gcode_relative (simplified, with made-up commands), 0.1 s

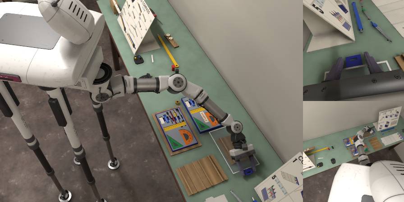R 985 -117 808, 43 -70 -57, -85 -53 0, 55. Base. Camera 668 -857 2186, -13 61 -78, 98 20 -1

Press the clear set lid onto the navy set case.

G91 G1 X0.0 Y0.0 Z0.0 A0.0 B0.0 C0.0 S32.4
